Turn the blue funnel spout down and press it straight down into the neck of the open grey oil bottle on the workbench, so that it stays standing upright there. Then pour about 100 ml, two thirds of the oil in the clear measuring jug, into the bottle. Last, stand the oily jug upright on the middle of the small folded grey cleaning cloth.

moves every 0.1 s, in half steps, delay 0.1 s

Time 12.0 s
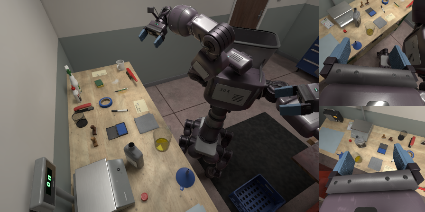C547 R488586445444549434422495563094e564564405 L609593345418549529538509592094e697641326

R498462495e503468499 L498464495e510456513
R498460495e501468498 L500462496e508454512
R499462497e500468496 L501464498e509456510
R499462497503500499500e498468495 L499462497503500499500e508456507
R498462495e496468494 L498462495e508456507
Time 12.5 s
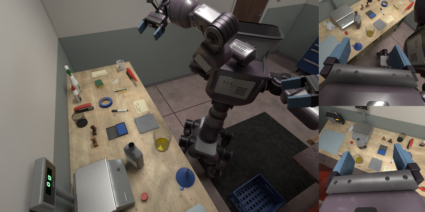C547 R487576445444550434422495563094e564555404 L609583345418549530539508592094e699629329

R498460495e494468493 L498462495e509454506
R499462497e492468493 L499464497e509456504
R500468500e488468491 L500470500e511460504
R500482500e487478490 L500482500e512472503
Re490492494 L500494500e508486501
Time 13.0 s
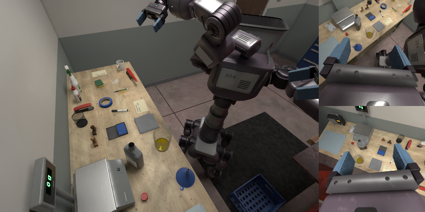C547 R487567444444550434422495563094e561547402 L608575344418549530539508592094e702619330

hold
hold
hold
L500498500
R494496500502502501500 L496506499500498500476
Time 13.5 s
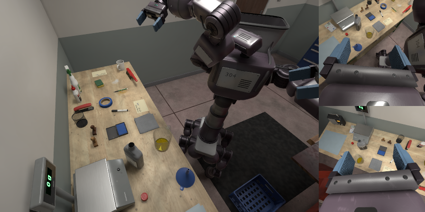C547 R487567444444550434422495563094e561547401 L609575344418549530539508592094e702618330

R477488498509508499500 L486526497501496498500
R457478494515516500500e492514486 L476548495500492494500
R436468488521522502500e485524477 L464570492502488490500
R426460482525526503500e474536468 L458582492502484490500
R421456476528528506500e476538469 L456588491503484488500
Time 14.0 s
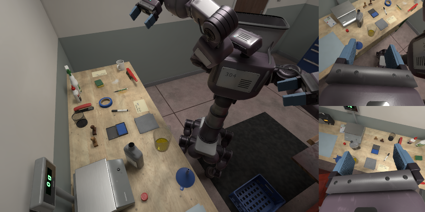C547 R475561442435558452433484572094e556553397 L601589343419554523531505595070e703623330

R423454468526530510500e478542468 L454586491503484488500
R427452461525528514500 L456586491503482488500
R429454451524528516500 L456588491501482487500
R430456443523526518500 L456586491501482487500
R432460433524524522500 L455586493501482486500
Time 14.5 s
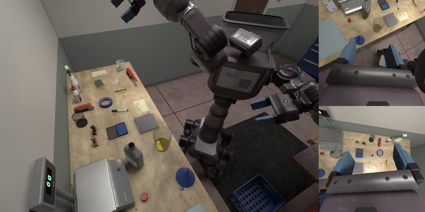C547 R455549430420557484456460580094e549566388 L589612340423562512515500599070e699629330

R435466425525522525500 L455586493501480486500
R438472416524520527500 L456586491501480486500
R443480411524518527500 L456586491503480488500
R447490406523514528500 L456586491503480488500
R451500401523512530500 L458586492501480486500
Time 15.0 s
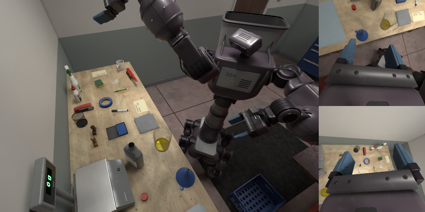C547 R439542408408538510482436574094e540585380 L577635338430571500497497600070e690634329

R453508400523510530500 L458586492501480486500
R458518400524508531500 L458588492501480486500
R461526401525504529500 L458588492501480486500
R465534403525502529500 L460586493501480486500
R469540408524500531500 L460586493503480486500
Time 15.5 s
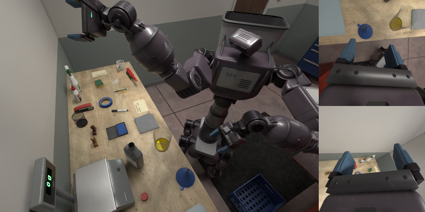C547 R428548382403508521506419559094e532607377 L566659336441580489478497598070e677642329

R473546414526498532500 L460588493503480486500
R480548419527496530500 L461588491501482487500
R484548425527494530500 L463586490501482487500
R489548429525492529500 L463586490501482487500
R493548435525492529500 L465588491501482487500
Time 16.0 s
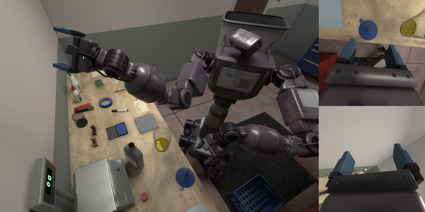C547 R423562359405473514530412537094e526630379 L554685333456588481460500592070e663650333

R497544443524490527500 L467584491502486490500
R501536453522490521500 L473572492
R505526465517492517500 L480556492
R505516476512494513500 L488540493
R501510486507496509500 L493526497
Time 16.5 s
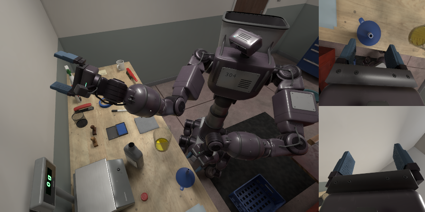C547 R423569349410457503542413527094e522643384 L549700331459589480456500590070e654658338

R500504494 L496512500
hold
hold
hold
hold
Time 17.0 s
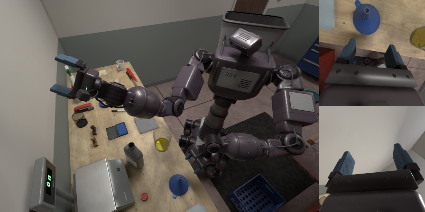C547 R423569349411455501544414526094e522644385 L548702331459589480456500590070e654658338

hold
hold
L484494481499494502500
L462492459497488501500
R498502499 L438504444497484503500
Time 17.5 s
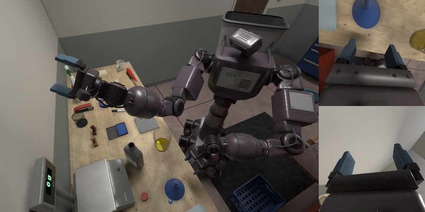C547 R423569349411455501544414526094e522644384 L545701327460589478452500588070e650657339

L432520439499484504500
L454518458499490504500e450486517
L483506483e479474498
Le495470490
R502498501 L492512493500498500472
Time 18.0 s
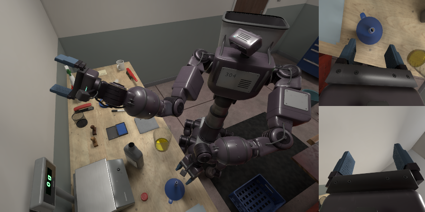C547 R423569349411455501544414526094e522644385 L535704318460588474446500584070e639652341

L469538475500496500500
L453556462500496500500
R498502499 L457554466
L470542478
L483530489497500501500
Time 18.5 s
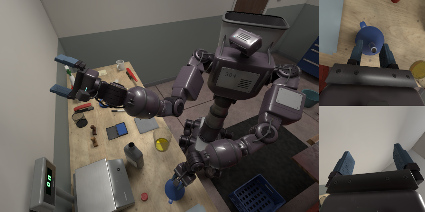C547 R423570348411455501544414526094e522644384 L527716311460588473444500583042e625655352

L490518494e476496517
L497510497
hold
hold
L500500500500500500471
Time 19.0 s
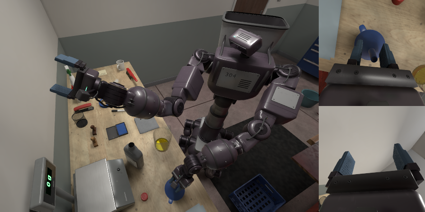C547 R423570349411455501544414526094e522644384 L526718310460587472444500583042e622655354

hold
hold
hold
hold
L500500500500500500493
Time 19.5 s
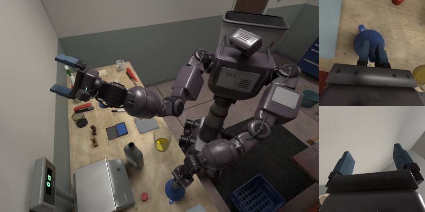C547 R423570349411455501544414526094e522644384 L525718310460587472444500583017e622655354

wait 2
R504508489506498507460 L500476500
R508516475512494513460 L500454500502498501500
R513526462521488519460 L500440500509498506500
R519530458523486524500 L501442503515496510500
R526530454525484525460 L502450501521494517500
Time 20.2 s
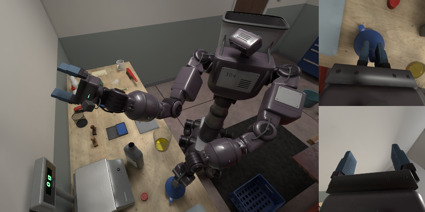C547 R426574342418445489553417519071e519652389 L525707310457587476442494581017e626650348

R531528454527484525500 L501462503525494518500
R535524456527482525500 L501470503527494519500
R538526459527482525500 L499472502526492521500
R541522460527482525500 L499474502528492522500
R546522460525482525500 L501476503528494522500
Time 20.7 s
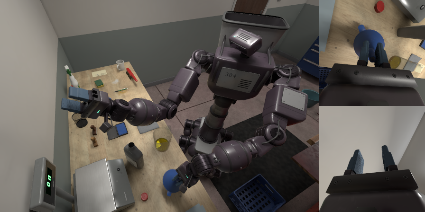C547 R435581330436433462569428510046e515663397 L526698311442581493441464572017e633652344

R549522461525482523500 L502478501526494521500
R553522463527480524500 L499478502527492519500
R557522464527480524500 L501478503527492519500
R557522469525482523500 L501478503526492521500
R561524470525482523500 L502480501526494521500
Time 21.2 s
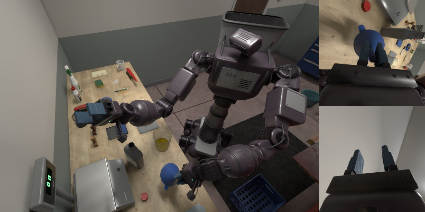C547 R450587321459434437582443507046e510669405 L526692311428569508446437556017e638657344

R565524472527480524500 L503482499528494522500
R564526474527480524500 L502482501529492520500
R565526476527482524500 L501482503527492519500
R568528479527482524500 L501482503526494521500
R569530482527482524500 L502482501526494521500
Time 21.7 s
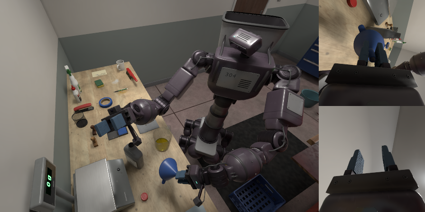C547 R467593314485446417591459510046e506672412 L526687312416550518457416535017e641663345

R568534486527482524500 L503484499527492519500
R567534488527484524500e488504519 L503482499527492519500
R568538492527484524500 L503482499526492521500
R569536495527484524500 L503482499526492521500
R567540498527484524500 L504484500528494522500
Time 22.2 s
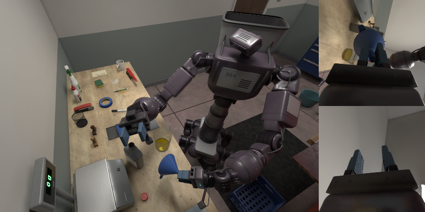C547 R486603311508468406596477516046e502673418 L527683311407529521473404510017e643670348

R564542501527484524500 L502482501528494522500
R562544507529484524500 L503482499526492521500
R560544511529486524500 L505482498527492519500
R559546514527486524500 L505482498527492519500
R556548516527486524500 L505484498526494521500
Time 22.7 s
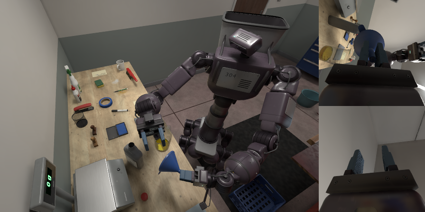C547 R503614313525496403597493525046e496671424 L528678311402506519491402484017e643677353

R552548520529486524500 L503482497526494521500
R550548526528488526500 L503482497528492522500
R546548531528488526500 L505480498528492522500
R541548531528488526500 L508482497527492519500
R538548534528488526500 L506478496527492519500
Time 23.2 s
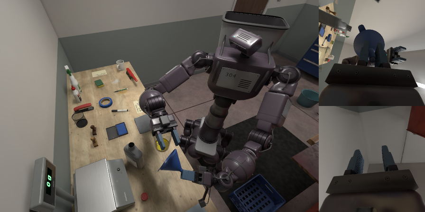C547 R516627320532528410593508536046e490666430 L530673310402483511512409460017e642683360

R535548537528490526500 L506478496526492521500
R530546544528490526500 L506478496526494521500
R526544544527490525500 L506478496526494521500
R519538540523492524500 L503478497523494518500
R515530534518494520500 L503482497520494514500e487514527
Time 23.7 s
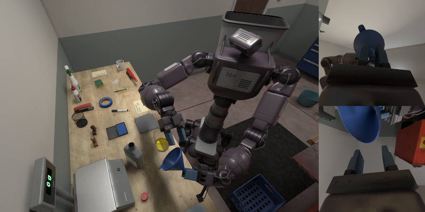C547 R523639330529556422586519547046e485660435 L531668309407464499530424442017e640688367

R509520527514496514500 L503484497515496510500e488510521
R505514519510496508500 L503490499508498507500
R503508510507498505500 L503496499505498504500
hold
L500500500500500500500
